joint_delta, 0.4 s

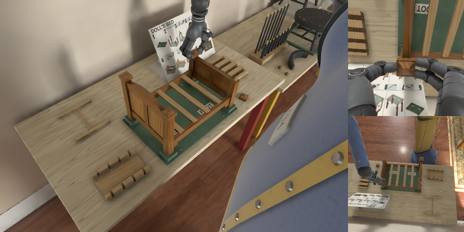R joints 71 85 -98 87 -62 1 24, 530 -814 959, 1 2 -100, 38 92 2, 36, tips 0 -30 157, 15 28 159, -15 28 159. Torso joints 947. Base. Camera 206 165 1694, 26 -59 -77, -91 -42 2

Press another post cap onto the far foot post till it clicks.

R500501500502499498501502t500499501i500501500m500502500 B500500500
